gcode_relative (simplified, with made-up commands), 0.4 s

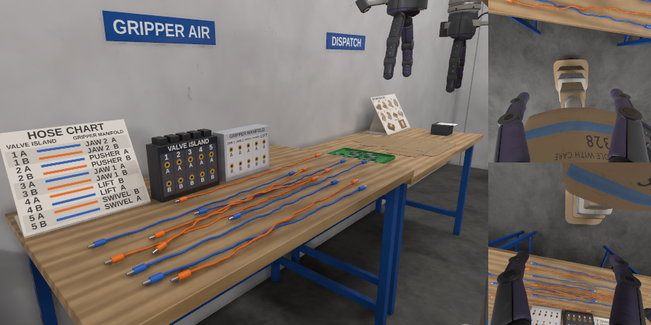R 209 -194 373, 0 0 -100, 0 100 0, 126, tips 0 -74 146, 0 74 147. L 284 10 407, 0 0 -100, 0 -100 0, 126, tips 0 75 146, 0 -74 147. Base. Camera 134 709 416, 57 -78 -27, -81 -59 -3

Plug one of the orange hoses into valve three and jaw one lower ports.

T1 G91 G1 X13.1 Y20.3 Z-26.5 A7.5 B6.3 C0.4 S105.0
T1 M100 (thumb) 0.0 15.6 -0.6
T1 M100 (index) 0.0 -12.0 0.0
T2 G91 G1 X-7.5 Y-5.6 Z10.6 A-11.8 B13.6 C3.5 S105.6
T2 M100 (thumb) 0.0 -15.6 -0.5
T2 M100 (index) 0.0 11.3 -0.4
